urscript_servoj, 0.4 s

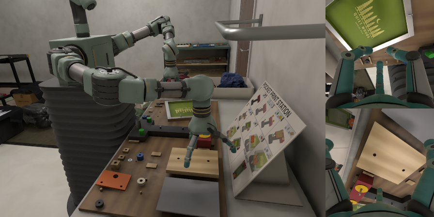R joints 84 39 -92 68 -123 96 1, 612 -314 82, 5 0 -100, -100 0 -5, 142, tips 0 -103 133, 87 50 135, -87 50 135. L joints 115 36 -126 122 -104 74 -13, 416 178 141, 0 0 -100, 34 -94 0, 39, tips 0 27 147, 24 -14 146, -24 -14 146. Torso joints 328. Base. Camera 623 -947 521, -21 90 -39, 98 21 -6
servoj([1.4575, 0.6824, -1.6010, 1.1953, -2.1494, 1.6692, 0.0188]) # right
rq_move(0) # right
set_thumb([0.000, -0.103, 0.133]) # right
set_index([0.087, 0.050, 0.135]) # right
set_middle([-0.087, 0.050, 0.135]) # right
servoj([1.9986, 0.6367, -2.1993, 2.1287, -1.8145, 1.2837, -0.2232]) # left
rq_move(186) # left
set_thumb([0.000, 0.027, 0.147]) # left
set_index([0.024, -0.014, 0.146]) # left
set_middle([-0.024, -0.014, 0.146]) # left
set_torso([0.328])
set_base([0.000, 0.000, 0.0000])

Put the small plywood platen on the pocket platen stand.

servoj([1.3857, 0.6574, -1.5908, 1.1417, -2.1524, 1.5962, 0.0269]) # right
set_thumb([0.000, -0.096, 0.137]) # right
set_index([0.080, 0.046, 0.139]) # right
set_middle([-0.082, 0.047, 0.139]) # right
set_base([0.000, 0.000, -0.0003])
